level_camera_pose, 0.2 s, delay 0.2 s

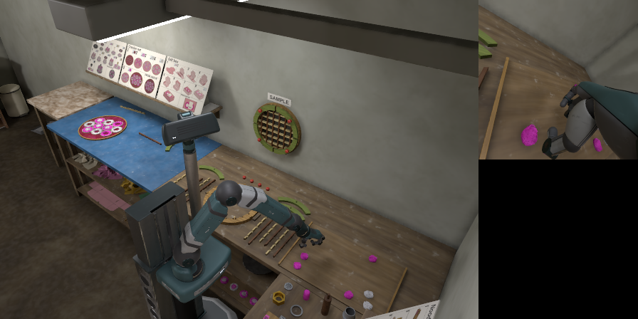R 328 1303 1085, 0 100 0, 97 0 23, 30, tips 16 16 107, 16 78 108, 6 43 74. Base. Camera 1393, -1 59 81, 100 1 0
R582826521500600500597500523030t500500500i500500500m500500500 B500500500

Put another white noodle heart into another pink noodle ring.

R598828501500600500600500508030
